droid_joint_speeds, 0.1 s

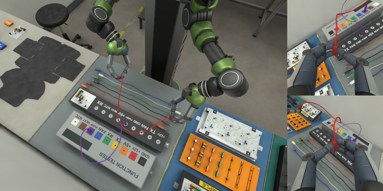R joints -16 -34 129 53 -71 25, 357 -17 253, 74 48 -47, 64 -71 27, 5, tips 0 -10 143, 12 12 146, -12 12 146. L joints 38 -21 121 49 -110 6, 408 259 221, 76 -25 -60, -52 -79 -32, 5, tips 0 11 143, 12 -11 146, -12 -10 146. Torso joints 778. Base. Camera 612 238 796, -37 -21 -91, -47 88 -1

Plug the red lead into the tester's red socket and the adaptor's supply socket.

[-0.35, 0.45, -0.59, 0.54, 0.77, -0.34, 1.00, 0.000, 0.000, 0.000, 0.000, 0.000, 0.000, 0.000, 0.000, 0.000, 0.23, 0.02, -0.33, 0.68, 0.18, -0.20, 1.00, 0.000, 0.000, 0.000, 0.000, 0.000, 0.000, 0.000, 0.000, 0.000, 0.000, 0.000, 0.000, 0.00]
